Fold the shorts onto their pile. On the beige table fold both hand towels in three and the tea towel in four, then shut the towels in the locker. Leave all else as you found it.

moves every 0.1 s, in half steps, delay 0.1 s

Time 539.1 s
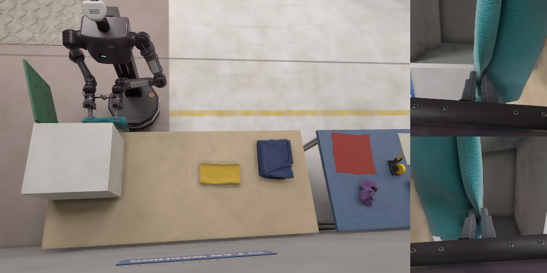C570 R346916415512517402501402483007e300921547 L388916417502518402499598518008e459912499

B496464501
B497468501
B497472501
B498476500
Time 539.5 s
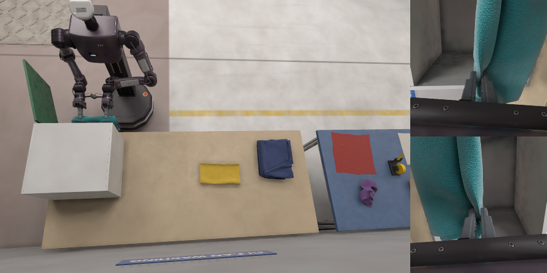C570 R330916415512517402501402483007e284921548 L372916417502518402499598518008e442912499

B498480500
B499485500
B499489501
B499493500
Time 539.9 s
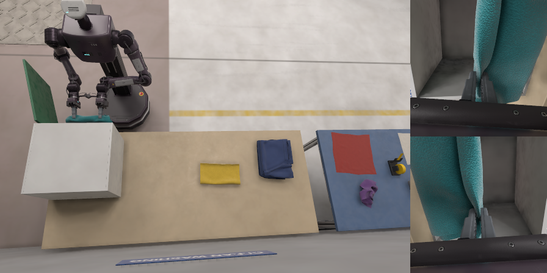C570 R321916416512517402501402483007e275921548 L363916418502518402499598518008e433912500

hold
hold
hold
hold
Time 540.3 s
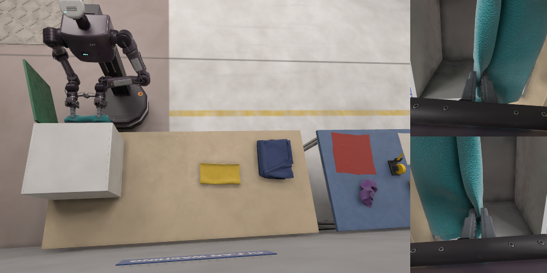C570 R319916416512517402501401483007e273921548 L361916418502518402499598518008e432912500

hold
hold
hold
R496488478500502500500 L496488478498498500500e486508503
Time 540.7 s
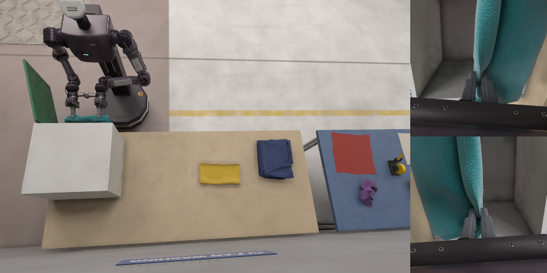C570 R319916416512517402501402483007e273921548 L361916418502518402499598518008e432912500

R492480453500506500500 L494480452498496500500e471516509
R490480441498506502500 L492480440500496500500e464514503
R493484442498506502500 L495482442500496498500
R495486444 L495486444498496498500
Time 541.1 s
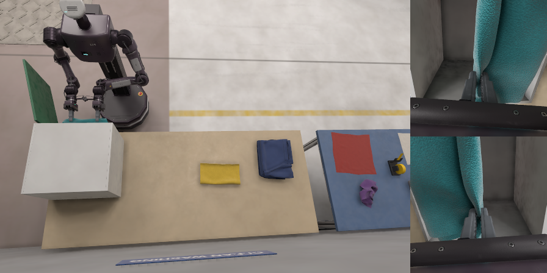C570 R318913407509517402501401483007e276924540 L360913409504518402499598518008e426914501

R497490444500504500500 L497490444
R497494444 L499492444
R499496444 L501496444
R501496444 L501496444
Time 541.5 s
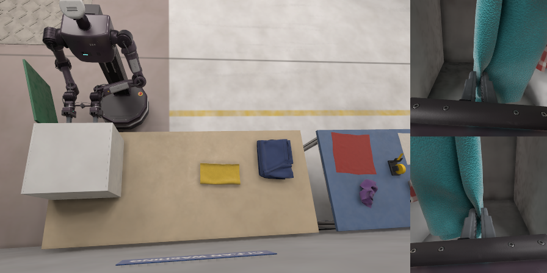C570 R317912394506517402501402483007e280925528 L359912396506517402499599517008e422913496

R501496444 L503496442
R503496443 L503496442
R503496442 L505496443
R505496441 L507496441
